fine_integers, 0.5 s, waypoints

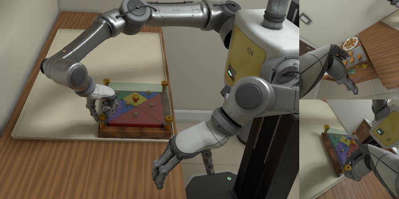R 604 5 93, 0 -1 -100, -91 -42 1, 17, tips 16 34 134, 26 67 135, 6 68 134, -12 47 60. L 473 423 233, 0 0 -100, -100 0 0, 104, tips 9 10 133, 25 -112 135, 6 -113 135, -11 -113 131. Base. Camera 714 936 810, -23 -79 -57, -97 24 6
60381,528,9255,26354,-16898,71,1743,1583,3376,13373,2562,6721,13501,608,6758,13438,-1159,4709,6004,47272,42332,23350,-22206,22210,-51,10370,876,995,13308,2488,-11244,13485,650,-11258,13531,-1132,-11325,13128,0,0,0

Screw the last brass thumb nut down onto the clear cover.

60275,473,9231,14102,-28021,-23,266,1478,4749,12981,2402,6080,13303,707,6268,13253,-1162,4716,6006,47227,42320,23376,-22203,22203,-38,10370,876,995,13308,2488,-11244,13485,650,-11258,13531,-1132,-11325,13128,-4,-1,1
